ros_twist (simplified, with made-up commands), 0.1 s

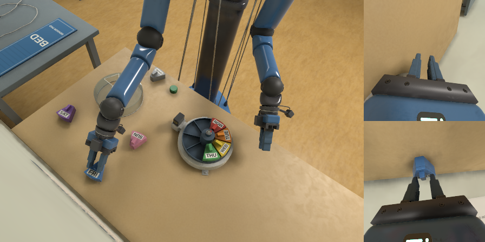R 737 -232 852, 72 -5 -70, 8 100 0, 30. L 455 325 890, 77 22 -60, 57 19 80, 21. Base. Camera 932 110 1677, -51 -12 -85, -34 94 7

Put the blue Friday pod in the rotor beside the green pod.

right_twist: {linear: {x: 0.000, y: 0.000, z: 0.000}, angular: {x: 0.00, y: 0.00, z: 0.00}}
right_gripper: {position: 0.000}
left_twist: {linear: {x: 0.000, y: 0.000, z: 0.000}, angular: {x: 0.00, y: 0.00, z: 0.00}}
left_gripper: {position: 0.021}
cmd_vel: {linear: {x: 0.000, y: 0.000}, angular: {z: 0.00}}
